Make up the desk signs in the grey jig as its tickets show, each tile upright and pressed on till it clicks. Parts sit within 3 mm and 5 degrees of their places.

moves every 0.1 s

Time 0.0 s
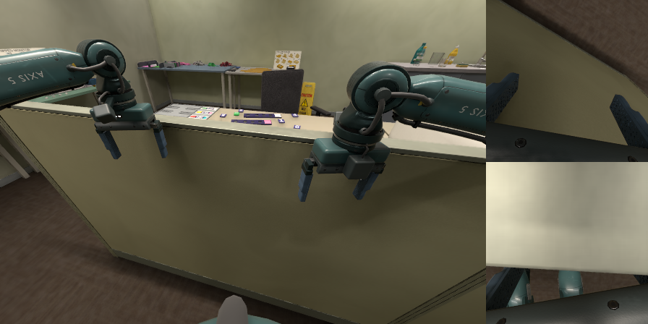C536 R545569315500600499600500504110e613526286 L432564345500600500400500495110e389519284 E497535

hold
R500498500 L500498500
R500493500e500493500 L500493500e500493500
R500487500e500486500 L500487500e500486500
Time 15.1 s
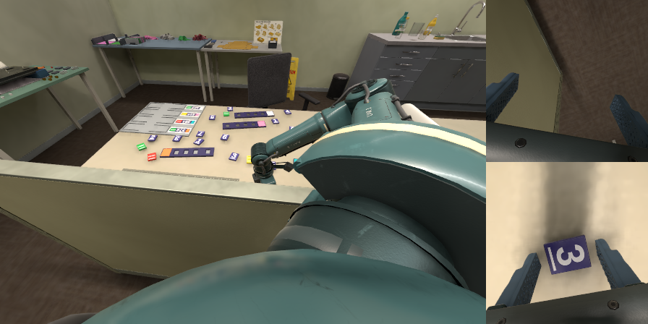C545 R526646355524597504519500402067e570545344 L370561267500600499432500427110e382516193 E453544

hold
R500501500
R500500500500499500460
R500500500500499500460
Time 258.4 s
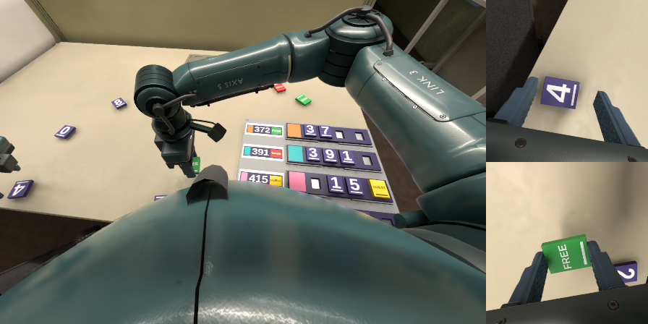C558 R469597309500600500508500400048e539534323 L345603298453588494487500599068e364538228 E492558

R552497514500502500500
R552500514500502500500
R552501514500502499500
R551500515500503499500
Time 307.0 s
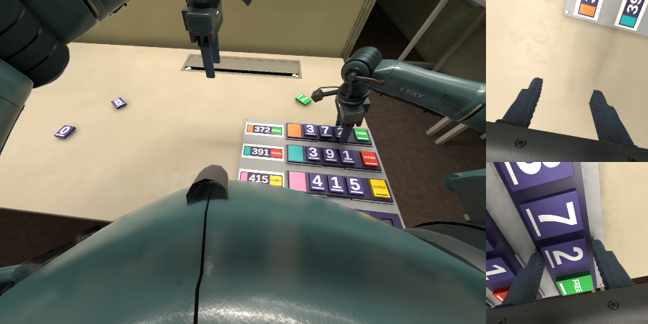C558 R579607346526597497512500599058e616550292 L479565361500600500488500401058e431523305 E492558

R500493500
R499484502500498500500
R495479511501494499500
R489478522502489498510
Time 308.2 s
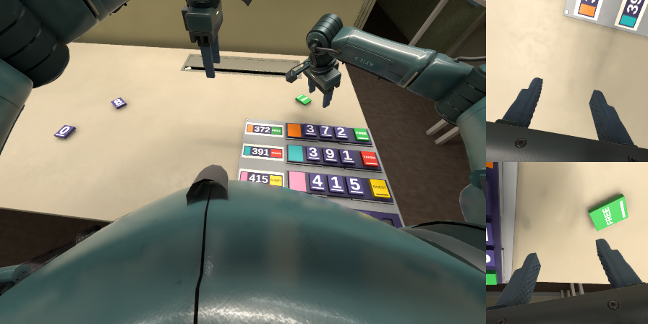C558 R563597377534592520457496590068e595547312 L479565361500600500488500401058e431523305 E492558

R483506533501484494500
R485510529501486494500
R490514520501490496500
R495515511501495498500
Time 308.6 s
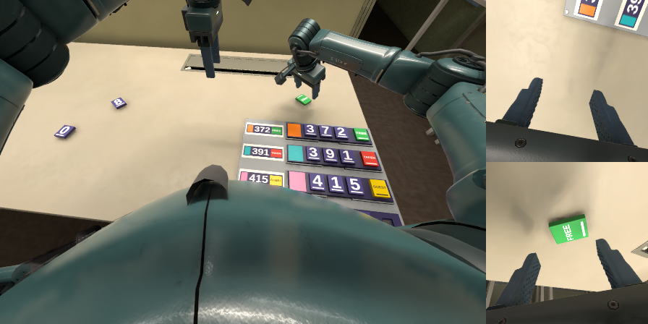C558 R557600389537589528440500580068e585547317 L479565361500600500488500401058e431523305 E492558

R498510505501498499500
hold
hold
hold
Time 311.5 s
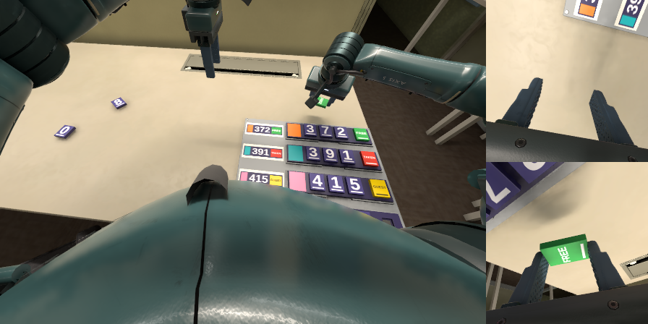C558 R564596369521588543410500544048e609545301 L479565361500600500488500401058e431523306 E492558

R507501468499482500500
R507500468500481500500
R508500468500481500500
R508500468499482500500
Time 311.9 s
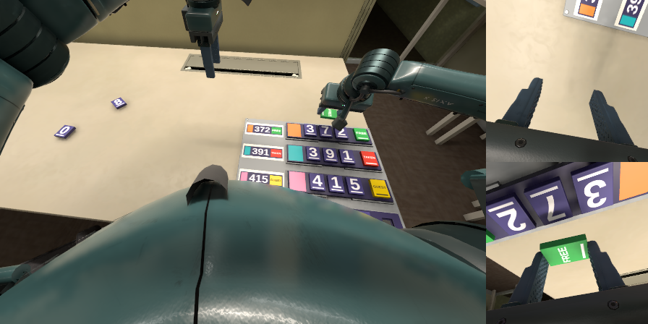C558 R567596355508588547401500517048e621542286 L479565361500600500488500401058e431523305 E492558

R508500468499482500500
R508500468500481500500
R508500468500481500500
R508500468500482500500
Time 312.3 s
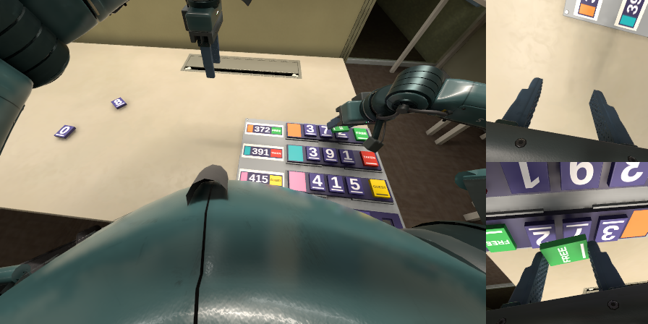C558 R571596341495588547401500489048e629538269 L479565361500600500488500401058e431523305 E492558

R508500468500482500500
R508499467500481500500
R508500467499481500500
R508500468499481500500e502488457
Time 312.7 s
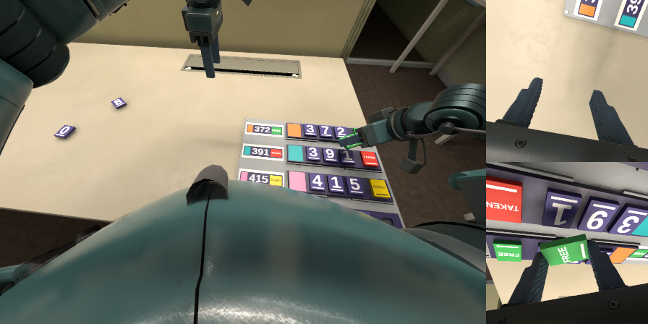C558 R575596327482588543408500462048e632531250 L479565361500600500488500401058e431524306 E492558

R508500469500481500500
R508500469500482500500
R508500467500482500500
R508500467500481500500
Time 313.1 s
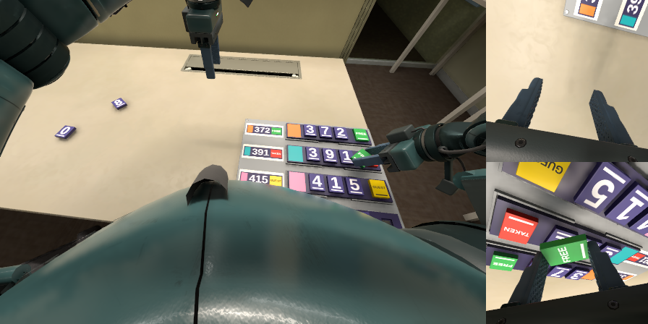C558 R578596313471588537421500438048e630526232 L479566361500600500488500401058e430524305 E492558

R508500468500481499500e490490468
R508500468500480499500e489495470
R508500468500480500500e488497472
R508500468500481500500e488498473
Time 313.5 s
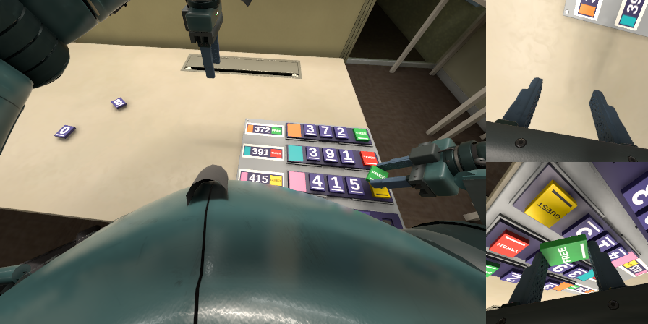C558 R581596299461588528442500418048e626523218 L479565361500600500488500401058e431523306 E492558

R508500468499481500500e489499474
R508500468500481499500
R508501468500481499500
R508501468499481500500
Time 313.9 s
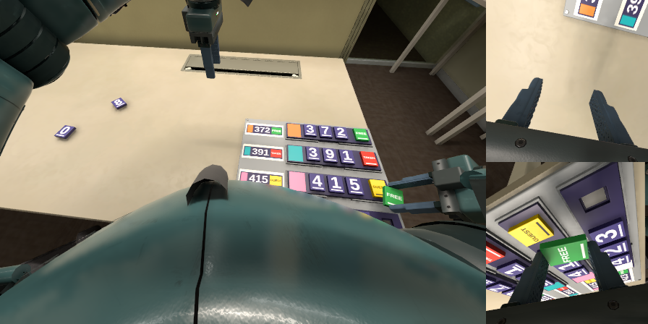C558 R585596285456588516467500406048e620522207 L479565361500600500488500401058e431524306 E492558

R508503470499482500500
R507505473500484500500e491501487
R505508480500488500500
R504510488500492500500
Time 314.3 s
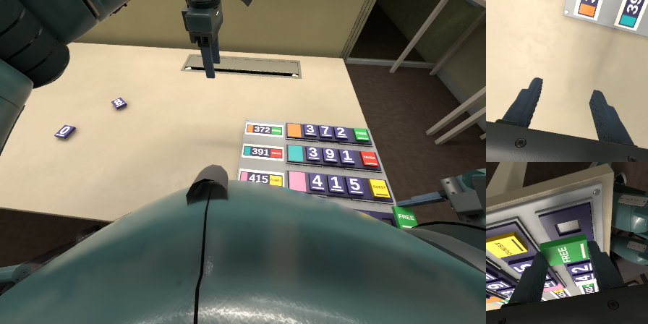C558 R587598275453588506487500401048e617522202 L479565361500600500488500401058e431524306 E492558

R502507494
hold
hold
hold
R496506501
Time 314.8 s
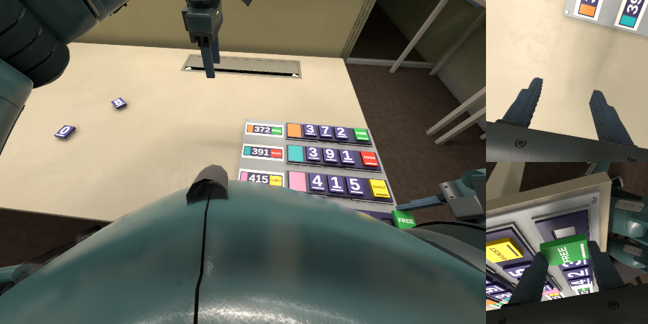C558 R588599273453588505489500401048e617522202 L479565361500600500488500401058e431524305 E492558

R492513501
R493514500
R496511500
R499508500
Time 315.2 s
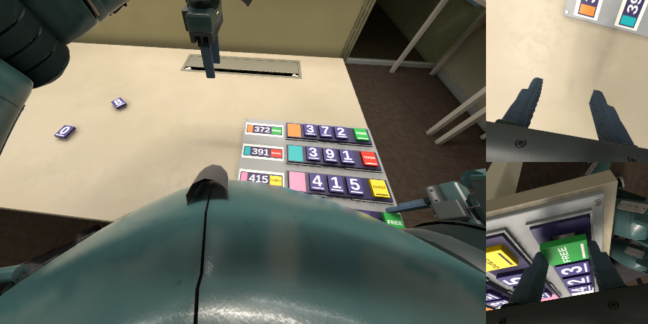C558 R585605274453588505489500401048e619522204 L479565361500600500488500401058e431524306 E492558

R500505500
R500505500
R500507500
R501512500499500498500
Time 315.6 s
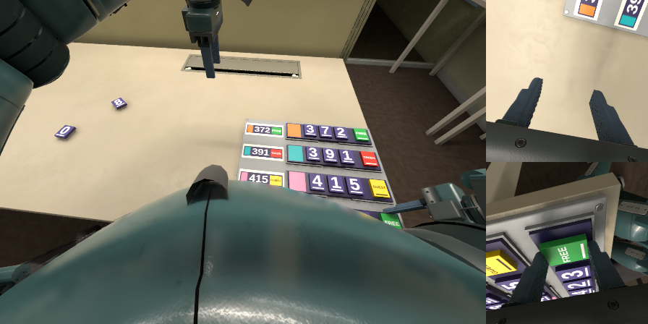C558 R585607274453588505489500401048e620523206 L479565362500600500488500401058e431524306 E492558

R501514499e504505506
R501515499
hold
hold
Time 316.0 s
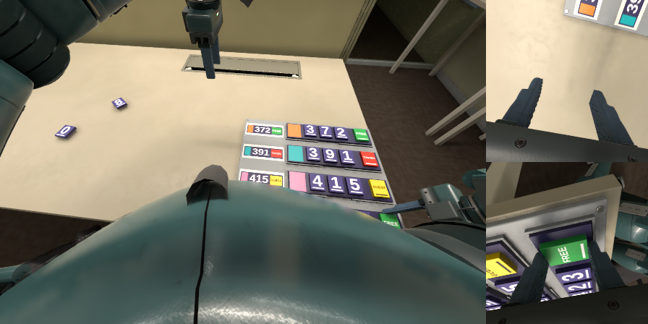C558 R586607274453588505489499401048e620524206 L479566362500600500488500401058e431524306 E492558

hold
R500508500500500499500
R500501500500500500500
R500499500
R500497501
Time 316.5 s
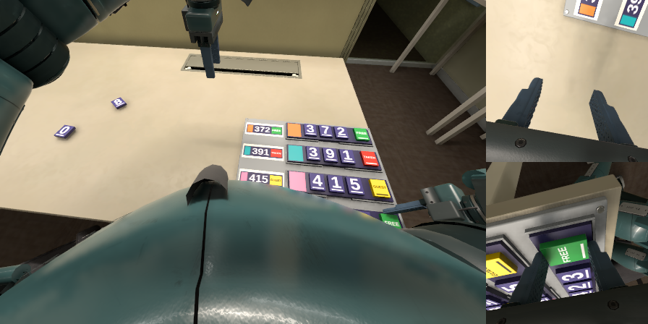C558 R585607274453588505489499401048e619523205 L479565361500600500488500401058e431523305 E492558

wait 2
R500500500
hold
R500499500
R500495500
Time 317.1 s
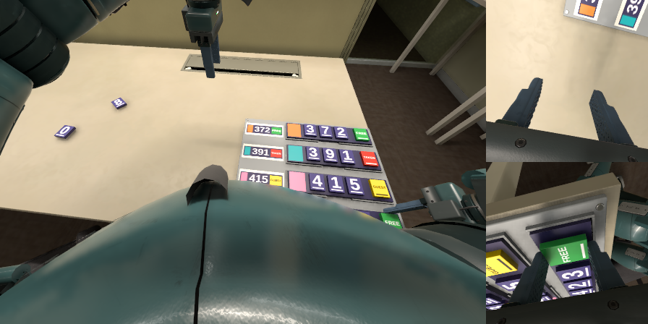C558 R585606274453588505489499401048e619523205 L479565361500600500488500401058e431523305 E492558

R501490499
R505486499
R508486499
R507491499
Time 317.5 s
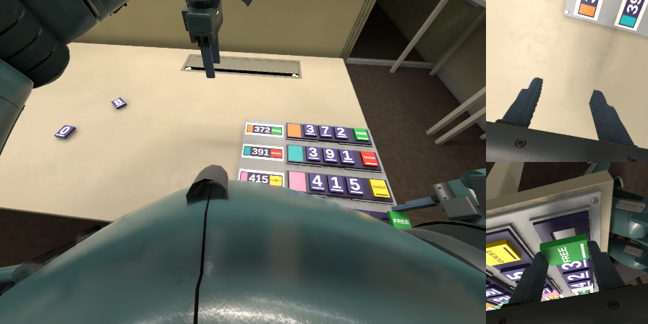C558 R587601273453588505489500401048e617522202 L479565361500600500488500401058e431523305 E492558

hold
hold
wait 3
R500501500
hold
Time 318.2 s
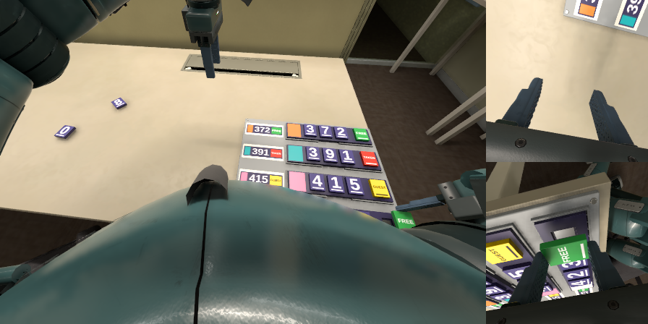C558 R588600273453588505489499401048e617521202 L479565361500600500488500401058e431524305 E492558

hold
hold
R496506501
R492512501
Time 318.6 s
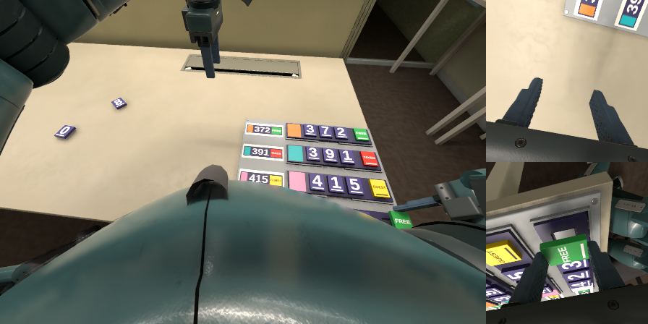C558 R587602274453588505489499401048e617522203 L479565361500600500488500401058e431524306 E492558

R493513500
R496511500e504504505
R499508500e502505502
R500505500
